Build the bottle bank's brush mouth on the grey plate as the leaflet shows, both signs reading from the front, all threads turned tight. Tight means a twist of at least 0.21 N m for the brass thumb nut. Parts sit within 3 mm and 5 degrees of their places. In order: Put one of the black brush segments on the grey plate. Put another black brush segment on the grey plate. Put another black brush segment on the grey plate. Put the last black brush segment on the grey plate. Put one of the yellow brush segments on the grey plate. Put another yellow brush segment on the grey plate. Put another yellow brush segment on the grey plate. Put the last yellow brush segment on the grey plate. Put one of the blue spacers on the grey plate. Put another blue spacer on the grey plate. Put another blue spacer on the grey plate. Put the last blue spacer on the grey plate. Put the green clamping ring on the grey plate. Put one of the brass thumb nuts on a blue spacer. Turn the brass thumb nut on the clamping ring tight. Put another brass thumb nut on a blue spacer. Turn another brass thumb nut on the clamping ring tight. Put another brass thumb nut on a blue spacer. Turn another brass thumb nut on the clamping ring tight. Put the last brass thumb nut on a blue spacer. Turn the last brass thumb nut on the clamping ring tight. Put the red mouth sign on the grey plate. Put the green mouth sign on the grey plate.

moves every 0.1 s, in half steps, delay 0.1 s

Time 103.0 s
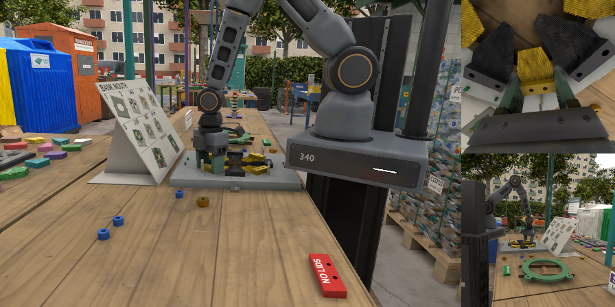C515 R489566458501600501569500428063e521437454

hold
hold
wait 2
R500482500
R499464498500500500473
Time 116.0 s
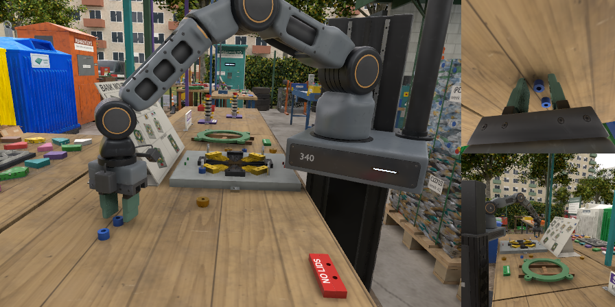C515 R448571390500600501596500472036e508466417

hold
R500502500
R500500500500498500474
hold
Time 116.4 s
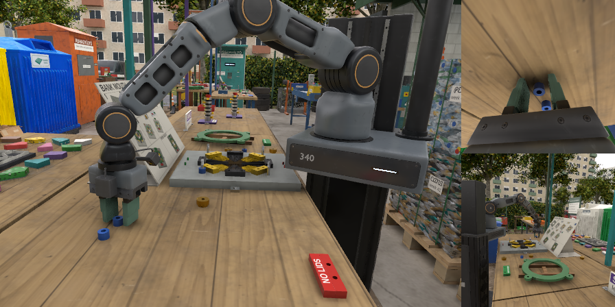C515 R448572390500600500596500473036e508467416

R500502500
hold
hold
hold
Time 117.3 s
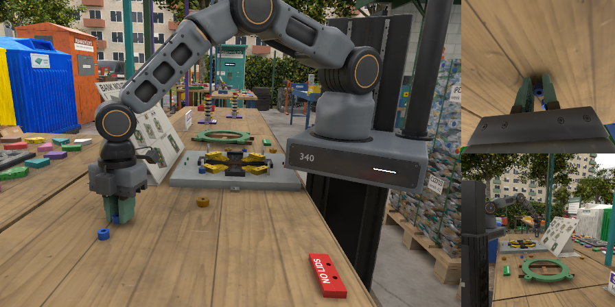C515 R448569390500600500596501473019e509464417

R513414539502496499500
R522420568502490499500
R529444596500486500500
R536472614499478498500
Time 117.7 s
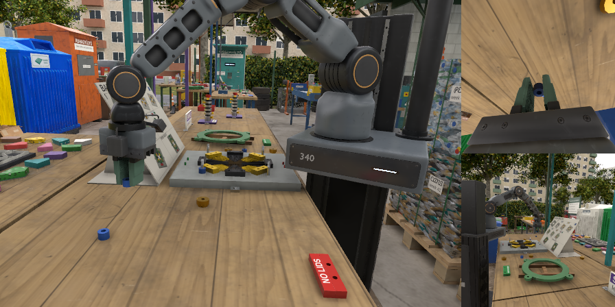C515 R453553404499600500598501479019e515448426

R539492622502472499500
R540502627502466499500
R540502627502458499500
R540500627503454500500
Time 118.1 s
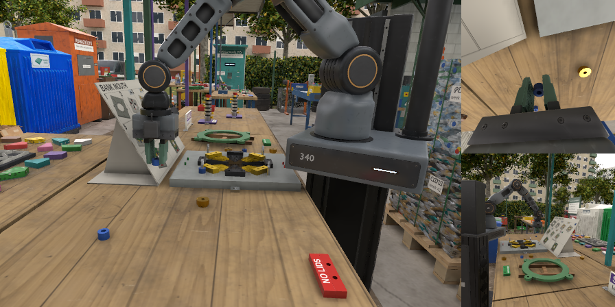C515 R461552432500600500600500506019e519439439

R540500627503452500500
R540502627502452499500
R540502627502452499500
R540500627503454500500
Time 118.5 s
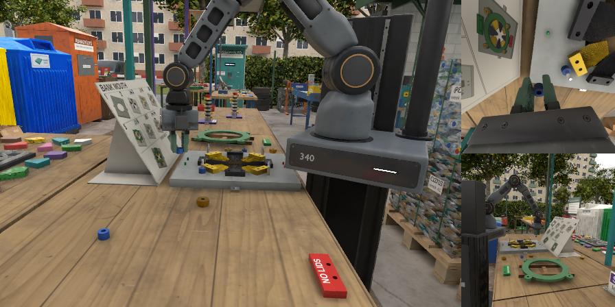C515 R470552459500600500591500541019e523435453

R540500627501458502500
R540500627502466499500
R537500623502472499500
R534502610502480499500
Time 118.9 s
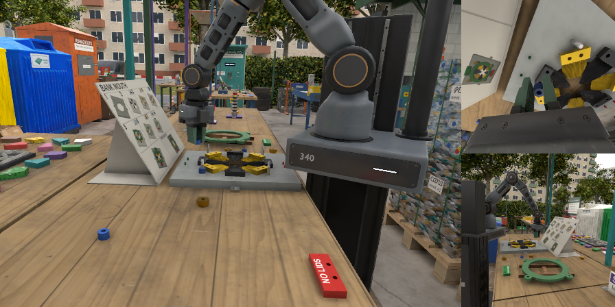C515 R479551487500600500577500564019e528435466

R528504592502486499500
R516508562
R507510533501496502500
R502508514501498502500
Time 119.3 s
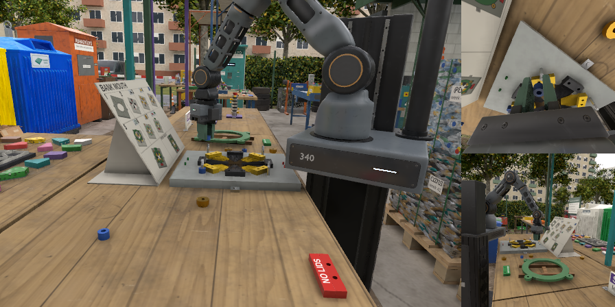C515 R483553501499600500572500569019e529436474

hold
hold
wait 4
R500504500
R500508500
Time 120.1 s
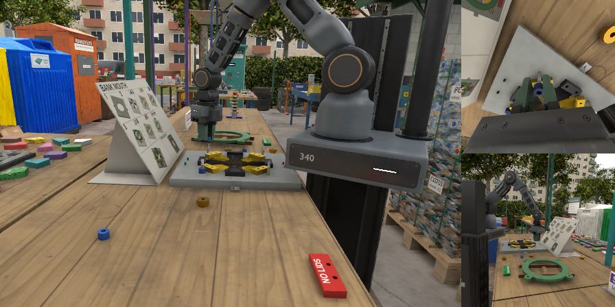C515 R483554502499600500572500569019e529437474

R500510500
R502510499
R502510499
R500512500
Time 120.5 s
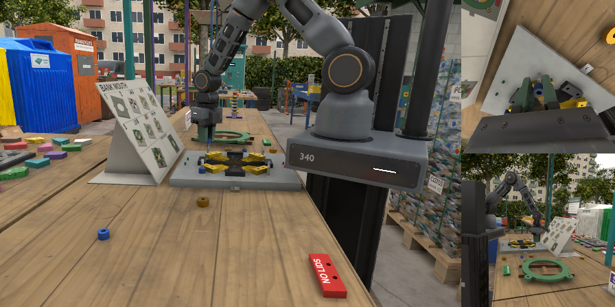C515 R483556501499600500572500569019e528438475

R500512500
R500510500
R500510500
R500510500
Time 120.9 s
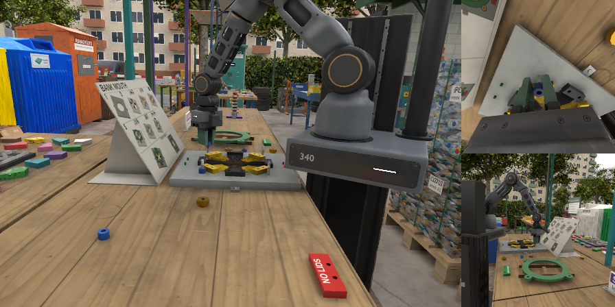C515 R483558501499600500572500569019e527440476

R500510500
R500512500
R500512500
R500510500
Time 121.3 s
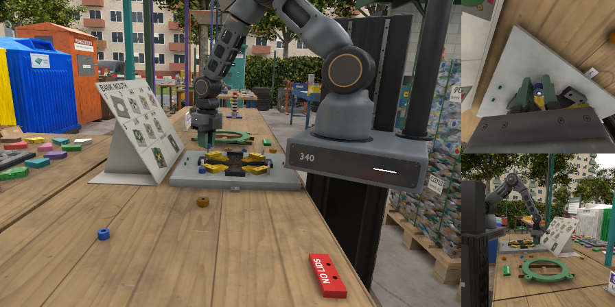C515 R483561501499600500572500569019e525441476

R500510500
R500510500
R500510500
R500512500
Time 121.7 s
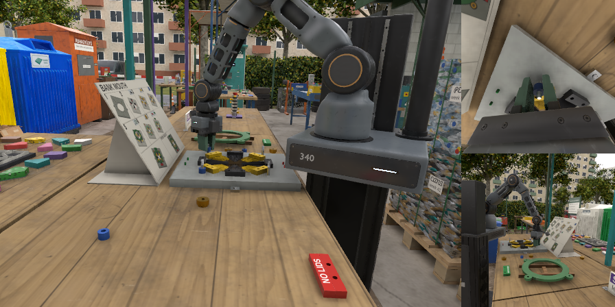C515 R483563501499600500572500569019e524442477

R500512500
R498510501
R500510500
R500510500
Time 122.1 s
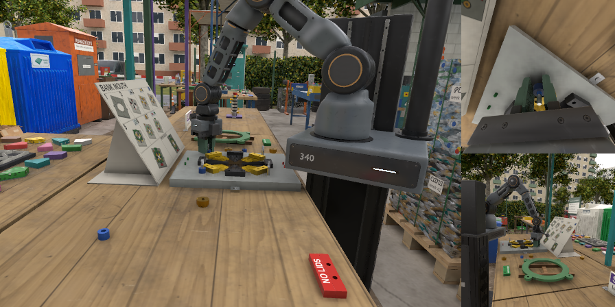C515 R483566502500600500572500569019e523444478

R500508500
R500506500
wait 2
R500500500
hold
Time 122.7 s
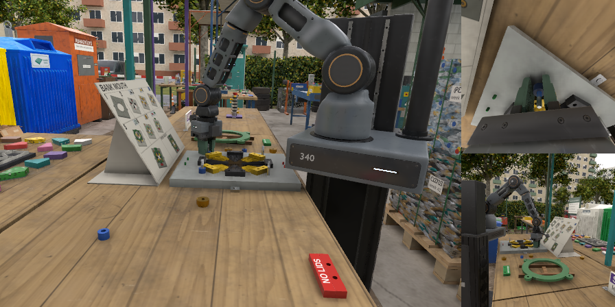C515 R483566501500600500572500569019e523444478

hold
hold
R500500500500500500510
R500500500500500500508
hold
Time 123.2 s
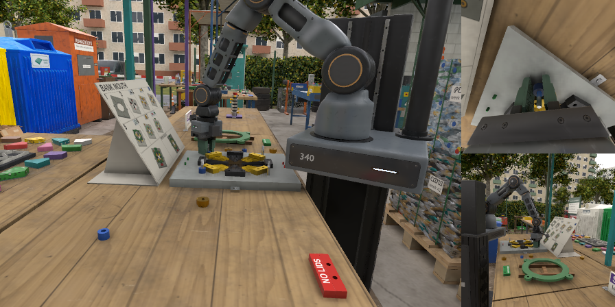C515 R483566502499600500572500569019e523444478

hold
hold
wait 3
R500486500
R500470500500500500510
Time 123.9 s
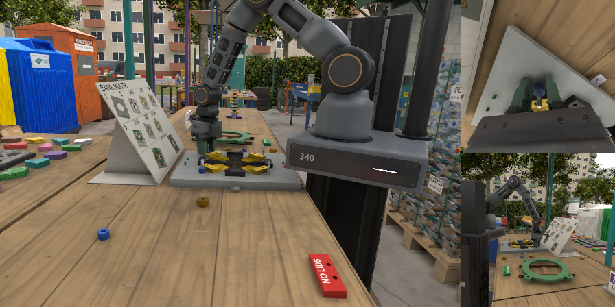C515 R483564502499600500572500569027e523444478

R502450499
R499438496
R494456481500498500500
R489484462500496500500
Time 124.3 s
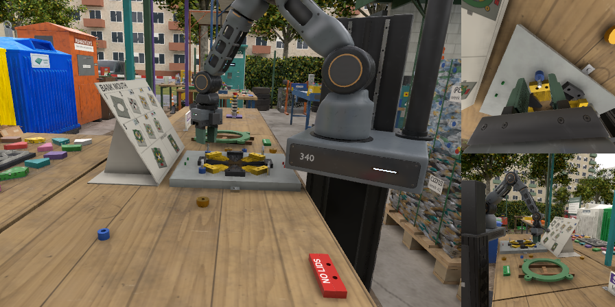C515 R483554500499600500572500570037e528437474

R480500433500494500500
R472502406499490498500
R468500385499482498500
R466500377500476500500
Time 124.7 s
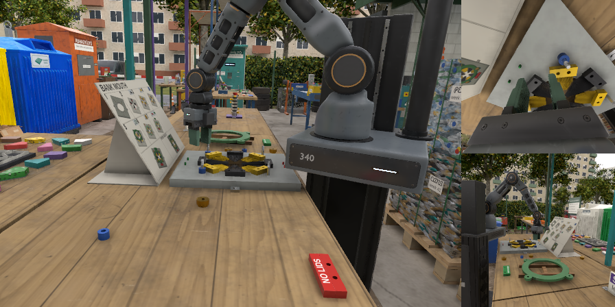C515 R477554481500600500565500576037e525436464

R465500372500470500500
R465500372500466500500
R463500374498460501500
R463500374498456501500
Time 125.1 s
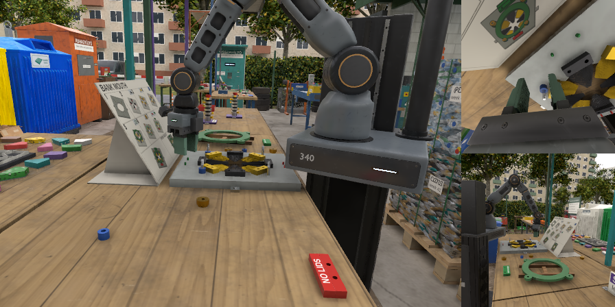C515 R470554453500600501544500590037e522437449

R462500372500456500500
R462500372499454498500
R463500374497454500500
R463500374498458501500
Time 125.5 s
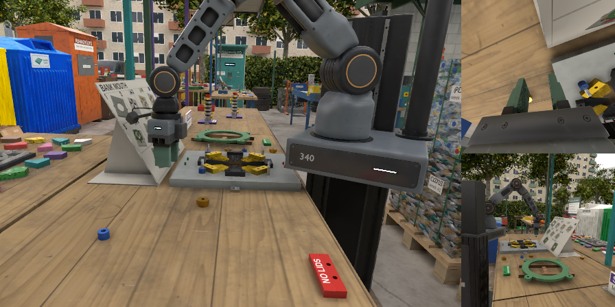C515 R462554425500600500511500599037e518441435

R463500371500462500500
R463500371500464500500
R463500374498470501500
R463500377498478501500
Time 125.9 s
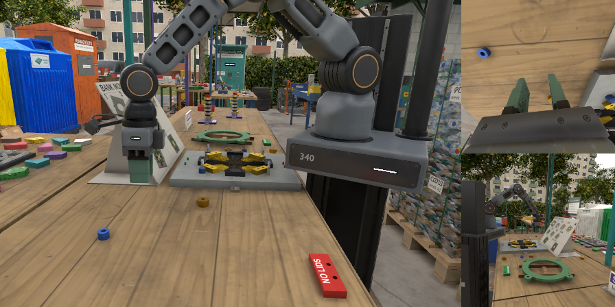C515 R454554397500600501485499599037e515450422

R466510390497484500500
R473522410497488500500
R481538440
R490550467500498500500
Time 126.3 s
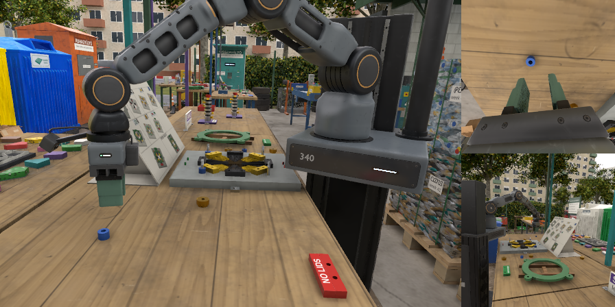C515 R448559377500600500476500597037e512464412

R494540487500498500500
R497524497
R500510500
R500506500
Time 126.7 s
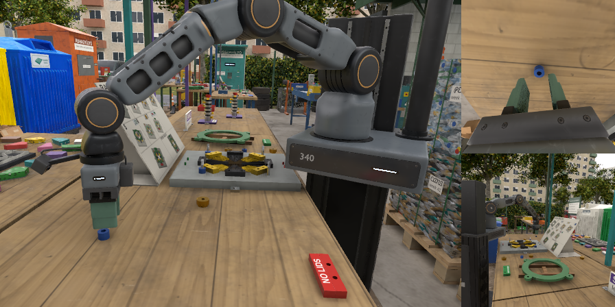C515 R448565375500600500475500597037e510469410

hold
hold
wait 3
R500508503
R500516506
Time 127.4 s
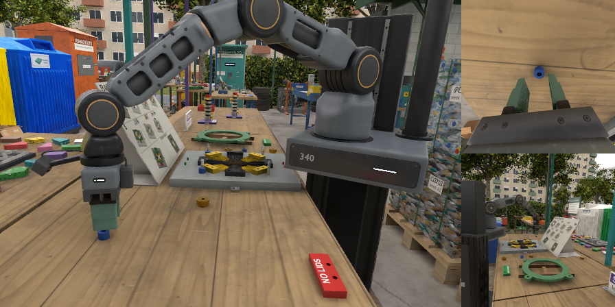C515 R448566375500600500475500597037e510470410

R500522506
R501526504
R501524502
R500516500
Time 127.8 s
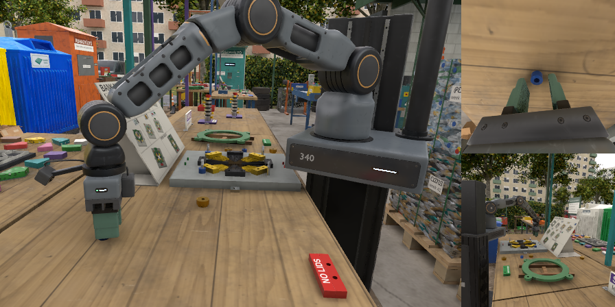C515 R448571376500600500475500597037e509473410

hold
hold
R500500500500500500473
hold
hold
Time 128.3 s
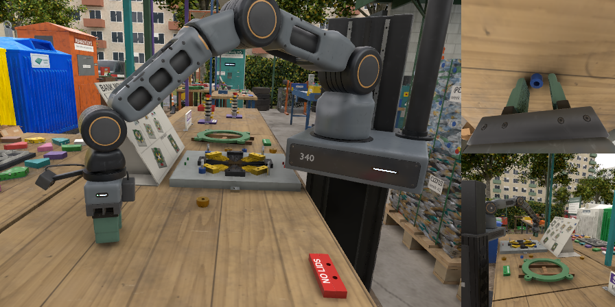C515 R448572376500600500475500597037e509473410

hold
hold
hold
hold
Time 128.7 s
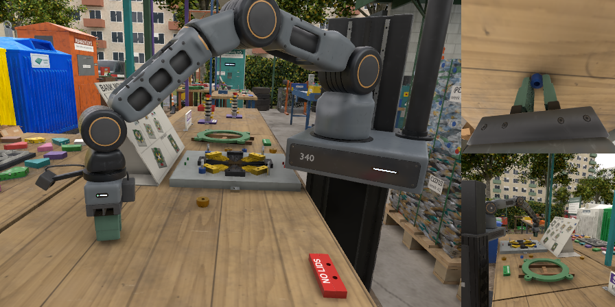C515 R448572376500600500475500597018e509473410

hold
R500484500
R502466499
R516436494
R534416487500502500500
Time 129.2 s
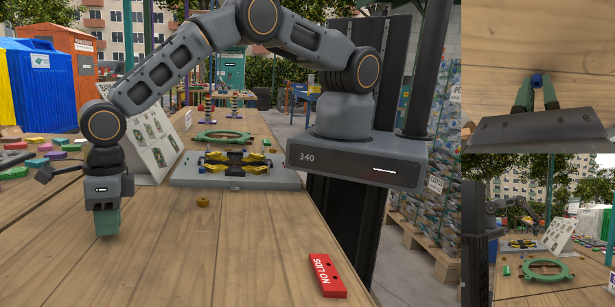C515 R448567376500600500476500597018e511467410

R562422474500504500500
R588444464500506500500
R604472456502506499500
R614490452502508499500
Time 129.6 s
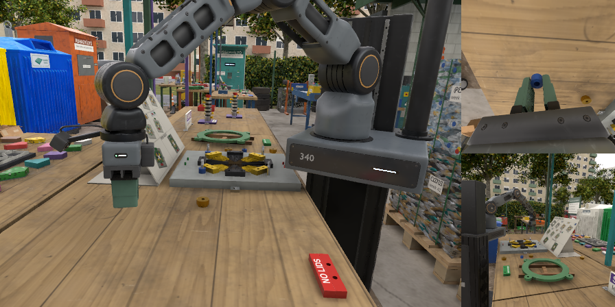C515 R467552368499600500479500598018e522450408

R614500452499508498500
R610500453499508498500
R592500463
R570502471500504500500
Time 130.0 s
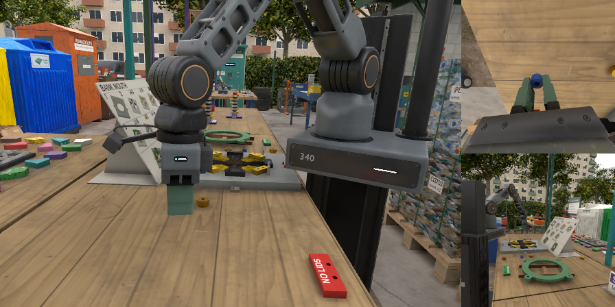C515 R488552359499600500484500599018e534443403

R543502482
R519500492
R506500498
hold
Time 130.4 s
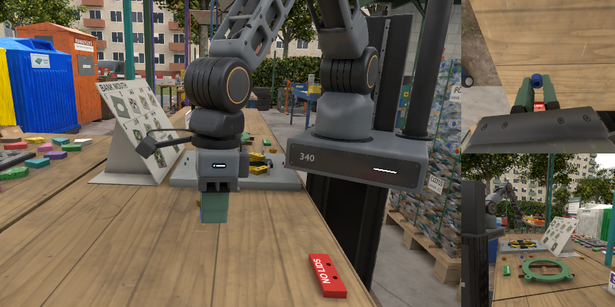C515 R496552356499600500486500599018e537442402

hold
hold
B496500494
B489500485
B482500472
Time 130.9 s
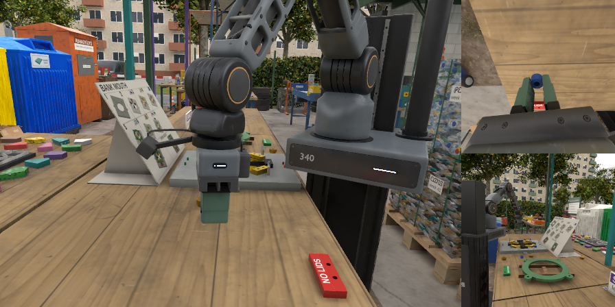C515 R496552358499600500487500599018e537442405

R500498503 B475501462
R498500501 B468501451
B461502444
R500498503 B456503437
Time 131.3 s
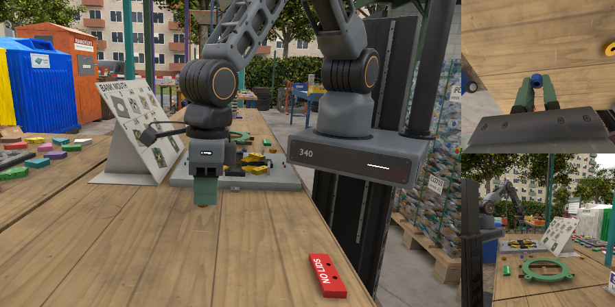C515 R491552380499600500499500600018e537442423

R500498503499502498500 B453503431
B450503428
R500500500500500500500 B448504425
B447504423
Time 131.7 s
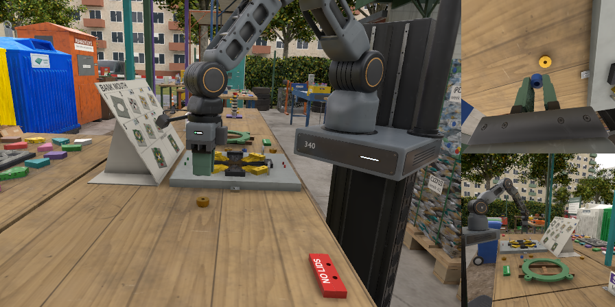C515 R489552419500600500521500598018e543442452

B446504424
B448504427
B450504429
B454503434
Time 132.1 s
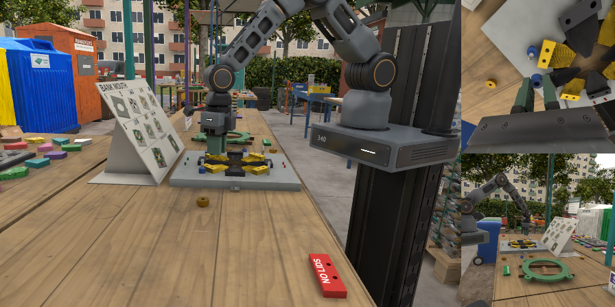C515 R496552461500600500544500590018e557442479

B458503442
B464502448
R499500498 B470502457
B476501467
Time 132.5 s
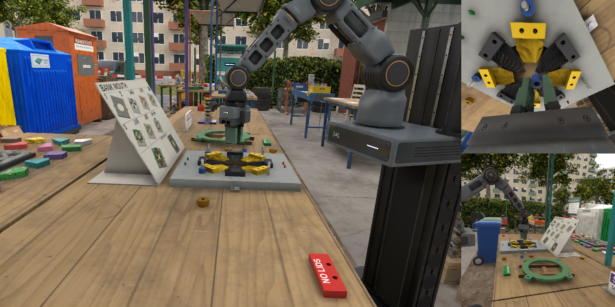C515 R509552490500600500559500581018e571442497

B483501478
R500500497 B491501488
R499502496
R497502497
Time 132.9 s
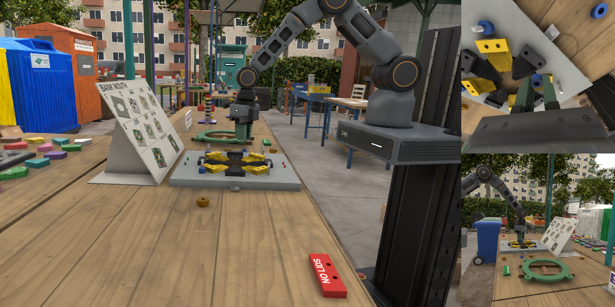C515 R514552499499600500564500577018e575442501

hold
hold
R503498495 B500500500
R505498485
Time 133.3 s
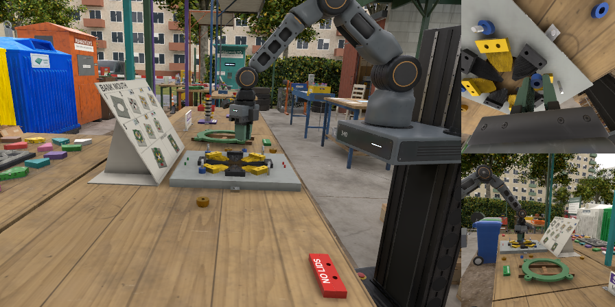C515 R514552499500600500564500577018e575442500

R514498461500502500500
R524500435500504500500
R533500406500506500500
R541500388500508500500
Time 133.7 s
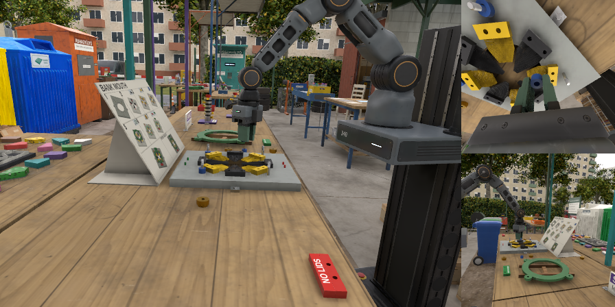C515 R519552485500600500566500575018e578440493

R545500380500510500500
R545500380497510500500
R540502392497508500500
R534504410
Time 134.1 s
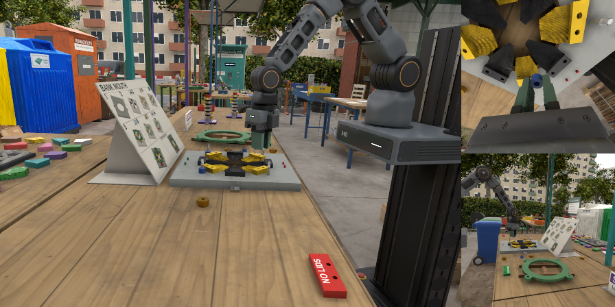C515 R528552462499600500570500571018e582438481

R523508441499502498500
R512510468499502498500
R504508489
hold
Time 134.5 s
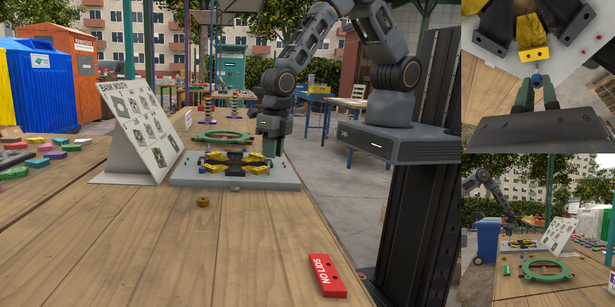C515 R532554451500600500572500570018e583440476

hold
hold
R500500500
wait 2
R500502500
R498506501
R498510501
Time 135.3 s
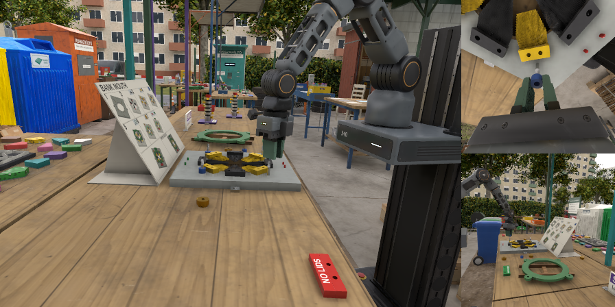C515 R532554451500600500572500570018e583440476

R498510501
R498510501
R500510500
R500510500
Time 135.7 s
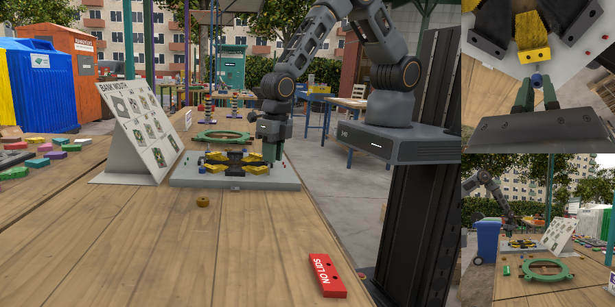C515 R532556451500600500572500570018e582441476

R500512500
R500512500
R500510500
R500510500
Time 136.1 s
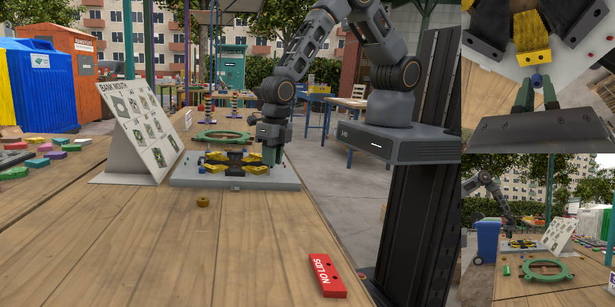C515 R532559451500600500572500570018e580443475

R500510500
R500510500
R500512500
R500516500
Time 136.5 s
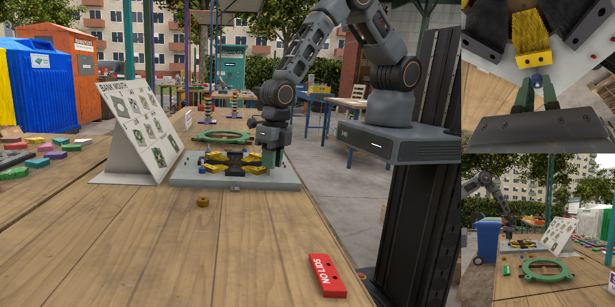C515 R532560451499600500572500570018e580444475

R499500498
R500500500
hold
hold
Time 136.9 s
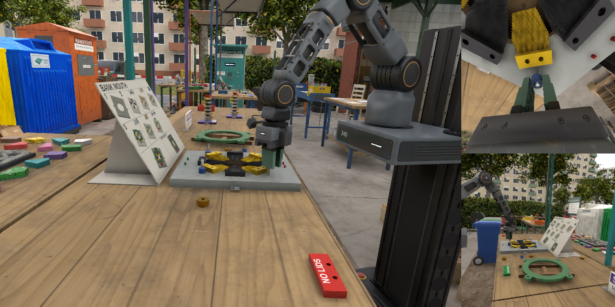C515 R532560451500600500572500570018e580444475

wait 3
R500504500
R500508500
R500512500
R500514500
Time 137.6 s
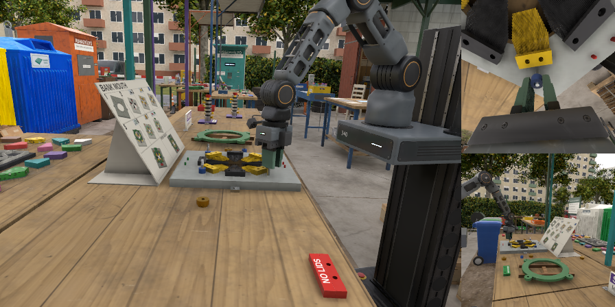C515 R532560451499600500572500570018e580444475

R500518500
R500522500
R497502500
R499500498
hold
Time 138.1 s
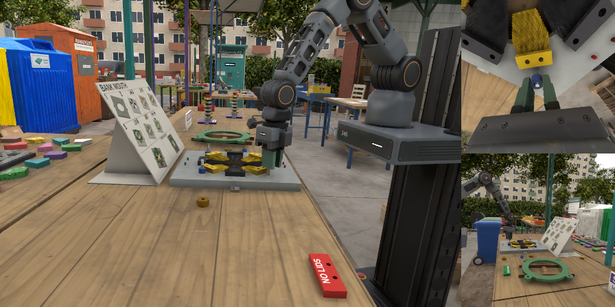C515 R532560451500600500572500570018e580444475

hold
hold
R497490500
R497482500
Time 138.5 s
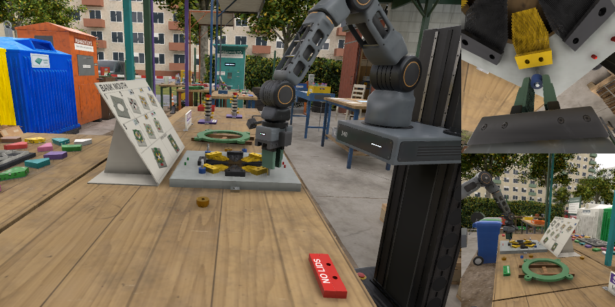C515 R532560451500600500572500570018e580444475

R497476500
R498476501
R498482501
R500488500
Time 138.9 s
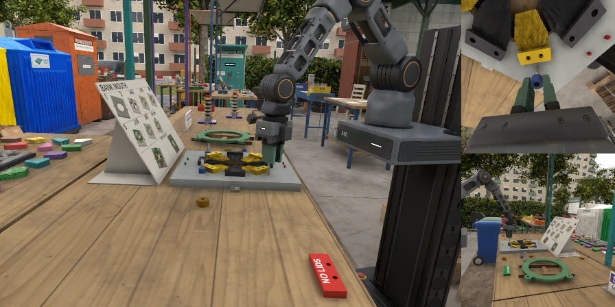C515 R532556451500600500572500570018e582441476

hold
hold
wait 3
R500502500
R500504500
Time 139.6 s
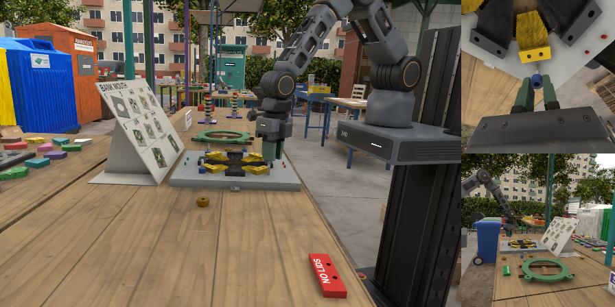C515 R532555451500600500572500570018e582441476

R501506502
R501506502
R500506500
R500508500
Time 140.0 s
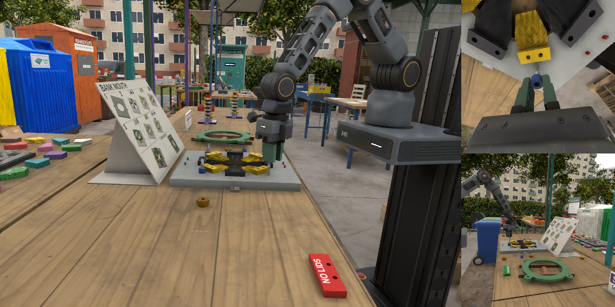C515 R532556451500600500572500570018e582441476

R500510500
R500512500
R500512500
R500512500
